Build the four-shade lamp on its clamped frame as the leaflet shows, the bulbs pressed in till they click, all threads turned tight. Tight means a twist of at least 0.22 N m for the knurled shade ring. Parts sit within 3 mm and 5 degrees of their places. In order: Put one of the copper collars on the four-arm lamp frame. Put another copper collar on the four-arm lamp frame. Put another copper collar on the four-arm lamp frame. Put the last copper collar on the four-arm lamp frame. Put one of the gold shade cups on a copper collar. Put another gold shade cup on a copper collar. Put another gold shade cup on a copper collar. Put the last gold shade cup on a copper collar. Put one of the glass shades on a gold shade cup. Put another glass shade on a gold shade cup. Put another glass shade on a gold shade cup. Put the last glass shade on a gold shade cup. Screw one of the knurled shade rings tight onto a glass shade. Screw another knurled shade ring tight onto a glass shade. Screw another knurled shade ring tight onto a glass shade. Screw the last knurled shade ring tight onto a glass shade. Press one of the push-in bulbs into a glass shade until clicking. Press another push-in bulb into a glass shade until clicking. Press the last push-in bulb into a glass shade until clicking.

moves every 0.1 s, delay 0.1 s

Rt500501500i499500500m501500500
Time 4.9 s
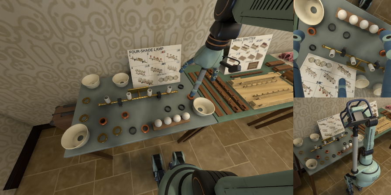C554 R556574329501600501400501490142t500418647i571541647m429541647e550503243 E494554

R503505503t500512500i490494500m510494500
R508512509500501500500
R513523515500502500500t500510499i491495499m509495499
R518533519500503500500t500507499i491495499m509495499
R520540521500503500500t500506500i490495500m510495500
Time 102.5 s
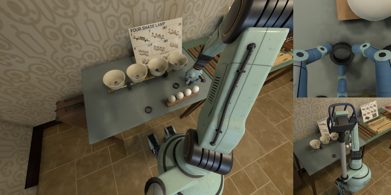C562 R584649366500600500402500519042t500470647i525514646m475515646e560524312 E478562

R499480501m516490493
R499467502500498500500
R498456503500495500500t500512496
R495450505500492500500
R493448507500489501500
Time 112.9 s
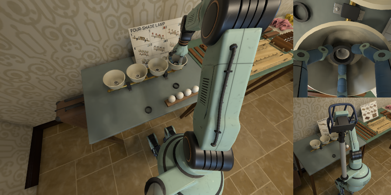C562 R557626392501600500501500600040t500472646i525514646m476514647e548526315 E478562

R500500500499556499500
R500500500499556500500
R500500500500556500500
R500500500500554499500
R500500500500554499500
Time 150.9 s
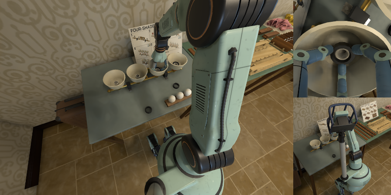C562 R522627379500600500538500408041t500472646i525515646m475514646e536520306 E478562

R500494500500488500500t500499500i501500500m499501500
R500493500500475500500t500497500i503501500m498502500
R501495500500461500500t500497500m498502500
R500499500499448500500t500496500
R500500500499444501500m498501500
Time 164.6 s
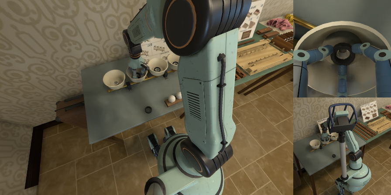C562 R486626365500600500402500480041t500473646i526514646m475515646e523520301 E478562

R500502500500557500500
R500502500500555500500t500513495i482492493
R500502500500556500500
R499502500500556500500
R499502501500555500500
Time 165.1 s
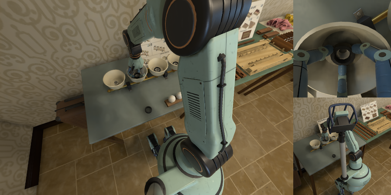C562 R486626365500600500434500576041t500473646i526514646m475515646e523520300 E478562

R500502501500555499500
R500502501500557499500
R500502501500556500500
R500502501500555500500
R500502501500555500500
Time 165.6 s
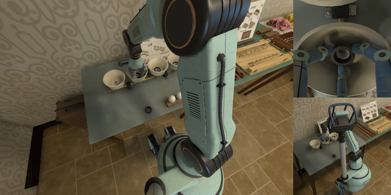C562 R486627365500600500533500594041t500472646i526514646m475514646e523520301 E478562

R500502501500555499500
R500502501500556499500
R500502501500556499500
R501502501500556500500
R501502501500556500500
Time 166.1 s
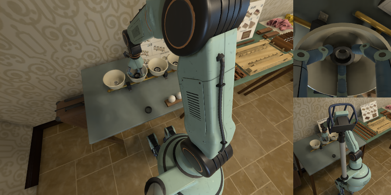C562 R486627365500600500598500520041t500472646i525514646m474514646e523520301 E478562

R501502501500556499500
R501502501500555499500
R501502500500551499500
R501502500500533500500
R501502500499512500500
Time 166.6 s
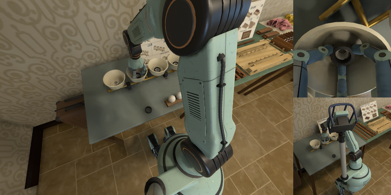C562 R486627365499600501571501430041t500472646i525514646m474514646e523520301 E478562

hold
hold
R501500500t500510496i487494495m513493495
R501497500500498499500t500504499i496498499m505497499
R501494500500488500500t500499500i501500500m499501500
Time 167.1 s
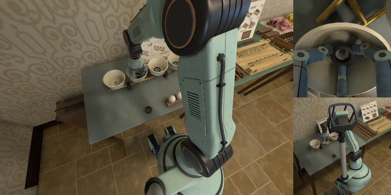C562 R486627365500600500568500427042t500472646i525514646m474514646e524520301 E478562

R501491499500476500500t500497500i503501500m498502500
R501493499500462500500i503501500
R500498500500451500500t500497500i502501500
R499500501500446501500i501501500
R499500500500445501500t500498500i501501500
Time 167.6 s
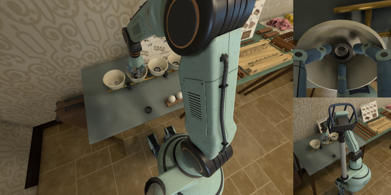C562 R486624365500600500599500484048t500468646i528516646m472516647e524519300 E478562

R500500500500445500500
R500500500500446500500m500501500
R500500500500444501500
R500500500500444501500
R500500500500444500500
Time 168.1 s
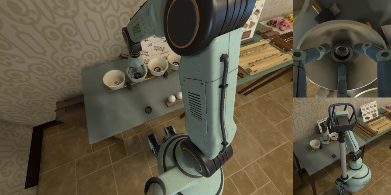C562 R486624365500600500563500578050t500467646i529517646m472517647e524519300 E478562

R500500500500445500500
R500500500499444500500
R500500500500444500500
R500500500500446501500
R500500500500445501500
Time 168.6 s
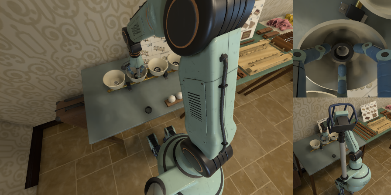C562 R486624365500600500462500593050t500467646i529517646m472517647e524519300 E478562

R500500500500445500500
R500500500500444500500
R500500500500445500500
R500501500500444500500
R500502500500445500500
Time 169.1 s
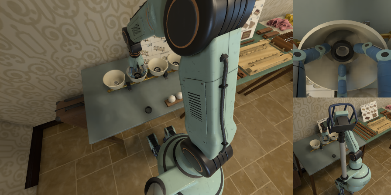C562 R486624365500600500401500513050t500467646i529517646m472517647e524519300 E478562

R500503500500447501500
R500504500500457501500
R500505500500470500500
R500504500500484500500
Rm499500500
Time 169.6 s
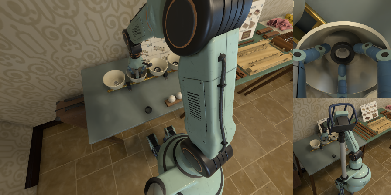C562 R486626365500600500421500439050t500467646i528516646m472517646e524519300 E478562

Ri501500501
Ri501501501
Rt500504500i497498500m504498500
Ri496498500
R500501500t500504500i496497500m504498500
Rt500500501i499499500m501499500
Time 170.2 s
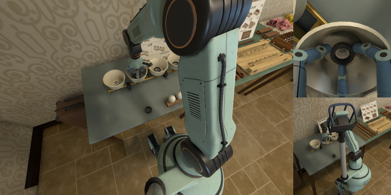C562 R486626365500600500422500437046t500469646i527516647m473515647e524519300 E478562

Rt500505498i492496497m508495497
Rt500512496i485492494m515491494
Rt500515494i480489491m520489491
hold
R500500500500504500500
R500500500500523499500
R500500500500544499500
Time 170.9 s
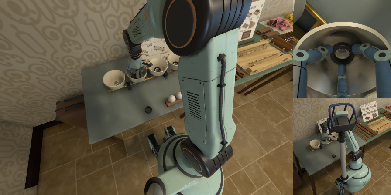C562 R486626365500600500421500439042t500472646i525515646m475515646e524519300 E478562

R500500500500554500500
R500500500500554500500
R500500500500556499500
R500500500500556499500
R500500500500556500500
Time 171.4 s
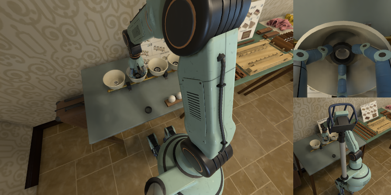C562 R486626365500600500404500530042t500471646i525514646m475515646e523520300 E478562

R500500500500555500500
R500500500500556499500
R500500500500555499500
R500500500500555500500
R500500501500555500500
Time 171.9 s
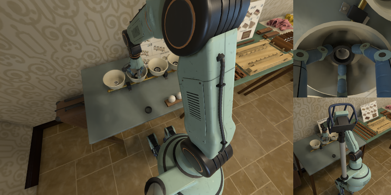C562 R486627365501600500479500598042t500471646i525514646m475514646e523520301 E478562

R500500501500556500500
R500500500500556500500
R501500500500556499500
R500500500500555499500
R500500500500554500500
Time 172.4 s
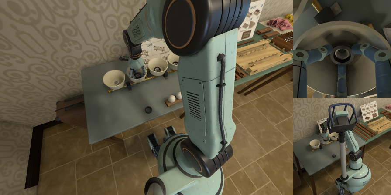C562 R486627365500600500575500566042t500471646i525514646m475514646e523520301 E478562

R500500500500555500500
R500500500500556500500
R500500500500555499500
R501500500500555499500
R500500501500551500500
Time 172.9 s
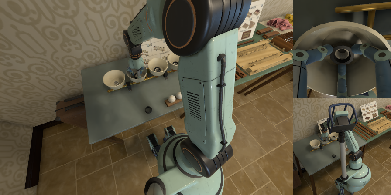C562 R486627365500600500594500467042t500471646i525514646m475514646e523520301 E478562

R500500500500533500500
R500500500500512500500
hold
hold
R501498500t500511496i486493494m514492494
R501496500500498500500t500504499i495498499m505497499
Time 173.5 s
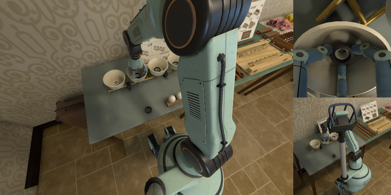C562 R486627365500600500568500426042t500471646i525514646m475514646e523520300 E478562

R500494501500488500500t500499500i501501500m499501500
R500492500500476500500t500497500i503501500m498502500
R500494500500462500500
R500499500499450500500t500498500
R500501500499446501500t500499500i502501500m499501500
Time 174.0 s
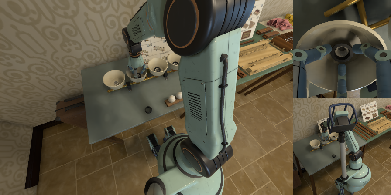C562 R486624365500600500589500455047t500468646i527515646m473515646e524519300 E478562

R500500500500445501500m499501500
R500500500500445501500t500499500
R500500500500445500500
R500500500500444500500
R500500500500445501500
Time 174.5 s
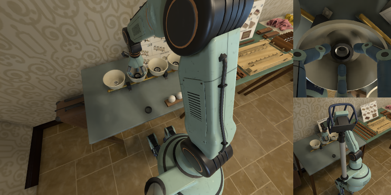C562 R486624365500600500584500555050t500467646i529516646m471516647e524519300 E478562

R500500500500444501500
R500500500500444501500
R500500500500445500500
R500500500500446500500
R500500500500445500500
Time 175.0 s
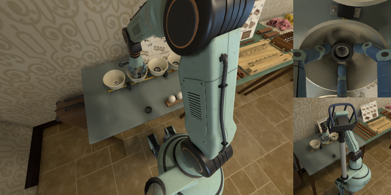C562 R486624365500600500493500600050t500467646i529516646m471516646e524519300 E478562

R500500500500445500500
R500500500500445500500
R500500500499444501500
R500500500499445501500
R500501500500445500500
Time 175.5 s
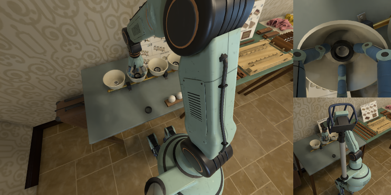C562 R486624365500600500410500544050t500467646i529516646m471516646e524519300 E478562

R500502500501444500500
R500503500500447501500
R500504500500458500500
R500505500500469500500
R500504499500484500500
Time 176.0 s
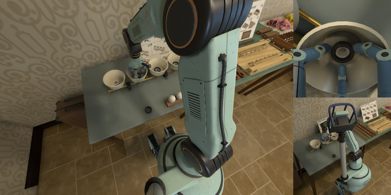C562 R486626365500600500414500449050t500467646i529516646m471516646e524519300 E478562

R500502500500495500500
R500501500t500499501i501501501
Rm498502501
Rt500504501i497499501m503499501
Rt500506500i496498500m504498500
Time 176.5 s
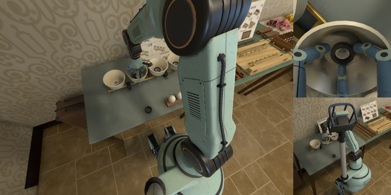C562 R486626365500600500423500437049t500466647i528516647m472516647e523520300 E478562

R500502500t500506500i495497500m505497500
R500501500t500502499i498499499m502499499
Rt500507497i491495496m509495496
Rt500513495i484491493m517491493
Rt500517494i480488491m521488491
hold
R500500500500504500500i480489491
R500500500500524500500
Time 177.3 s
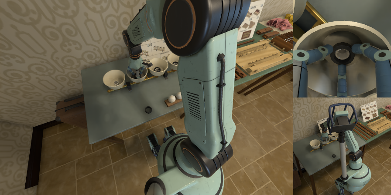C562 R486627365500600500422500438042t500472646i526514646m474515646e523520300 E478562

R500500500500545500500i480490491
R500500500500553500500
R500500500500555500500
R500500500500556499500
R500500500500555499500
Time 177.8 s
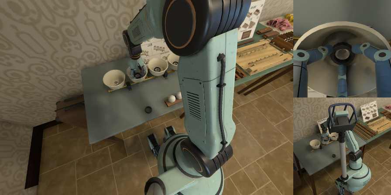C562 R486627365500600500402500520042t500472646i526514646m475515646e523520300 E478562

R500500500500555500500
R500500501500556500500
R500500501500556500500
R500500501500556500500
R500500501500556499500i479491491
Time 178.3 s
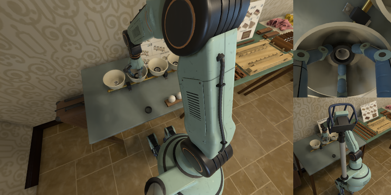C562 R486627365500600500469500595042t500472647i526514646m475514646e523520301 E478562

R500500501500556499500
R500500501500555500500
R501500501500556500500
R501500501500555499500
R501500501500554499500
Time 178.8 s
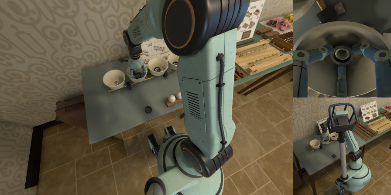C562 R486627365500600499568501573042t500471647i525514646m474514646e523520301 E478562

R501500500500555499500
R501500500500555499500
R501500500500556499500
R501500500500555500500
R501501500500555499500
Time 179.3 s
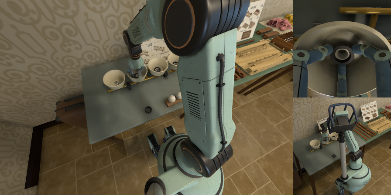C562 R486627365500600500597500477042t500471647i525514646m474514646e523520301 E478562

R501501500500551499500
R501500500500531500500
hold
hold
Rt500516493i481491492m521490491
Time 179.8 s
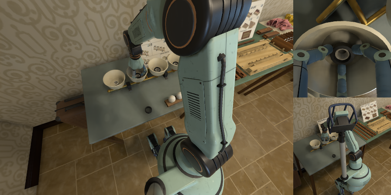C562 R486627365499600501568501426042t500471647i525515646m474514647e524520300 E478562

Rt500512496i485493495m516493494
R501498500t500504499i495498499m506497499
R501496500499498499500t500499500i501500500m499500500
R500494500500488500500t500497500i503501500m497501500
R500493500500476500500t500497499i503502499m498502499
R500496500500460500500
R500500500500448500500t500498500i501501500
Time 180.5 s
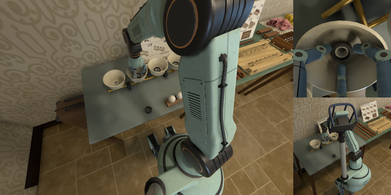C562 R486625365500600500585500447049t500468647i528516646m471515647e524519300 E478562

R500501500499444501500m500501500
R500500500499442501500
R500500500500443501500
R500500500500442500500
R500500500500443500500i501500500
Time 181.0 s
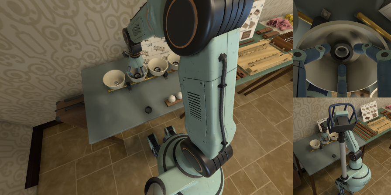C562 R486625365500600500587500549050t500466647i528517646m471516647e524519300 E478562

R500500500500442501500
R500500500500442501500
R500500500500443501500
R500500500500443500500
R500500500500442500500
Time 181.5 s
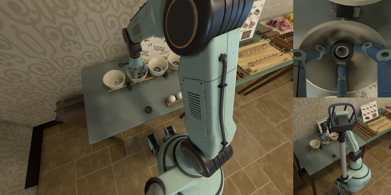C562 R486625365500600500496500600051t500466647i529517646m471516647e524519300 E478562

R500500500500442500500
R500500500500442501500
R500500500500442501500
R500500500500443500500
R500500500500443500500
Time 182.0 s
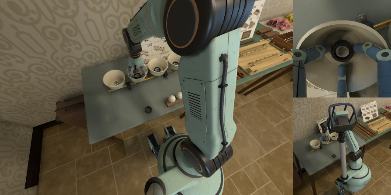C562 R486625365500600500409500542051t500466647i529517646m471516646e524519300 E478562

R500500500500442500500
R500500500500444500500
R500500500500442500500
R500502500500441500500
R500503500500445500500
